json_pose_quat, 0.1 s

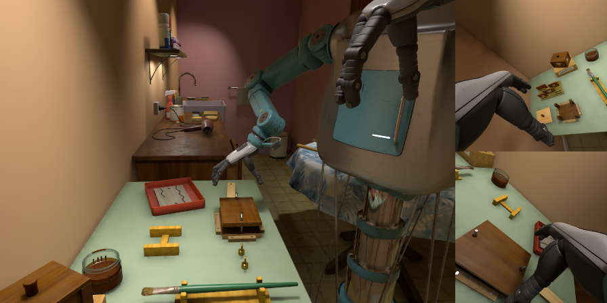R 319 -291 918, 1 3 -100, 91 -42 -1, 96, tips 15 -27 115, 22 120 116, 4 120 117. L 445 247 1254, 0 0 -100, -100 0 0, 96, tips 15 12 123, 21 -106 124, 4 -106 125. Base. Camera 766 469 1279, -46 -85 -28, -88 47 1
{"right": {"position": [0.319, -0.291, 0.918], "rotation": [0.012, -0.844, -0.536, -0.011], "gripper": 0.096, "thumb": [0.015, -0.027, 0.115], "index": [0.022, 0.120, 0.116], "middle": [0.004, 0.120, 0.117]}, "left": {"position": [0.445, 0.247, 1.254], "rotation": [0.001, 0.707, -0.707, -0.001], "gripper": 0.096, "thumb": [0.015, 0.012, 0.123], "index": [0.021, -0.106, 0.124], "middle": [0.004, -0.106, 0.125]}, "base": [0.000, 0.000, 0.000]}

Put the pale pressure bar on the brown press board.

{"right": {"position": [0.300, -0.338, 0.919], "rotation": [0.010, -0.849, -0.529, -0.007], "middle": [0.004, 0.121, 0.116]}, "left": {"position": [0.444, 0.247, 1.253]}}
